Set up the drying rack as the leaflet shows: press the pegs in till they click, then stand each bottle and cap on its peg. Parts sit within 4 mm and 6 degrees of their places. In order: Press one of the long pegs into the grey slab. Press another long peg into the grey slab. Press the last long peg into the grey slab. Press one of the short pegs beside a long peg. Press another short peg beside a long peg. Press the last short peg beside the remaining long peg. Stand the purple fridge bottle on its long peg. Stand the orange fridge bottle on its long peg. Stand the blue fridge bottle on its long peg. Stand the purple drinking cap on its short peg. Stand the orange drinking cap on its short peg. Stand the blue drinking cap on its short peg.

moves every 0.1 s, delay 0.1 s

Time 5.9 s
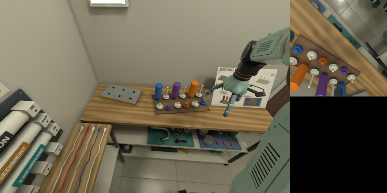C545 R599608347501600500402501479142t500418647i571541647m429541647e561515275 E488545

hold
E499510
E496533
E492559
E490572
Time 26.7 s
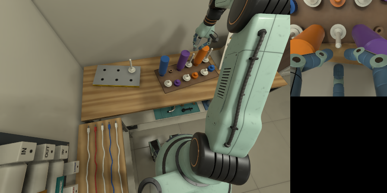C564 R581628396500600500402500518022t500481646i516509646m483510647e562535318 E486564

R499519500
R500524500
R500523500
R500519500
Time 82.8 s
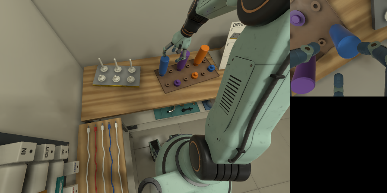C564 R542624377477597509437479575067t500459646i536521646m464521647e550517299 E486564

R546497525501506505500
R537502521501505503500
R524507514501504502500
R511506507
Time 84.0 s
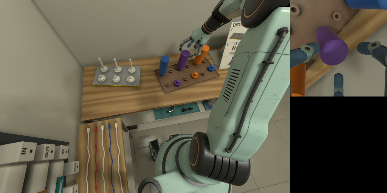C564 R565630390471595514448472581067t500459646i536521646m464521647e562526309 E486564

R500520500
R500513500
R500506500
hold
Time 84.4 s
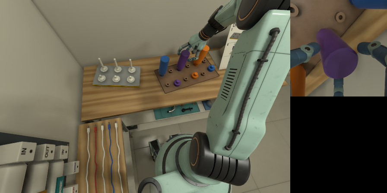C564 R565638390471595513448472581067t500459646i536521646m464521647e563530313 E486564

R500500500
hold
Rt500504501i496498501m505497500
hold
R500501500t500504500i496498500
Rt500505500i495497500m505497500
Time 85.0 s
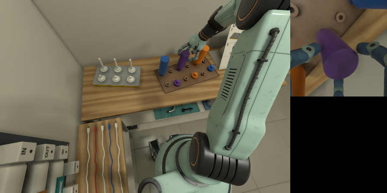C564 R565638390471595514448472581062t500461647i534520647m467519647e563530313 E486564

Rt500506500i495497500m505497500
Rm505497500
Rt500503499i496498499m504498499
Rt500509497i488493496m512493496
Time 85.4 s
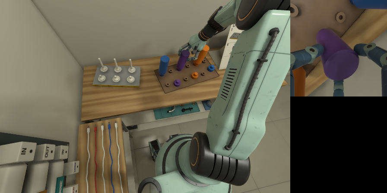C564 R565638390471595514448472581054t500465647i531518647m470517647e563530313 E486564

R500499500t500515495i480488492m520489492
R500490500t500517494i478487491m522487490
R500478500i479488491
R497464500
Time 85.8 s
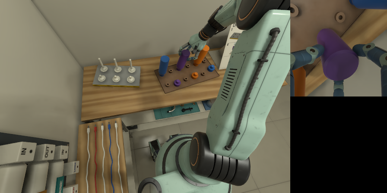C564 R565636390471595514448473581051t500466646i529516646m472516647e563529312 E486564

R494453500
R488449499i480489492
R482449499
R474453499500501500500
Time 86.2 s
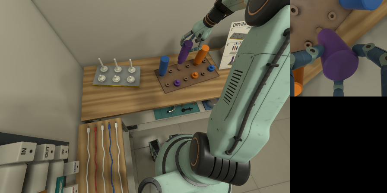C564 R562617390471595514448472581050t500466646i529516646m472516647e560522305 E486564

R466457499500503500500
R460465498500505500500
R455472499500505501500
R450479499500504501500
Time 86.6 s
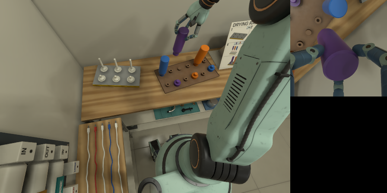C564 R548598389472595516452472583050t500466646i529516646m472516647e553516297 E486564

R448486498499504500500
R446491498499504500500
R445496498500504501500
R446500498501505501500
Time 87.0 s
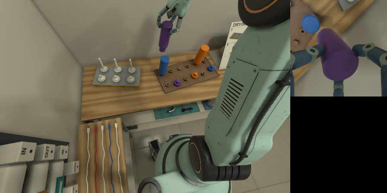C564 R525591389474595517457473586050t500466646i529516646m472516647e546514294 E486564

R445502497500505501500
R445504497500504501500
R446505498500504500500
R446504498500504500500
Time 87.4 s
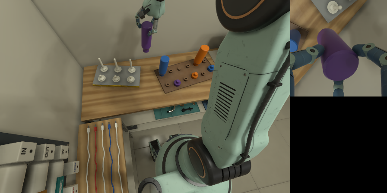C564 R501592388474595519464472589050t500466646i529516646m472516647e538515294 E486564

R445504498500504501500i480490492m521487491
R446505498500505501500
R446505498500505500500
R445505497501504500500
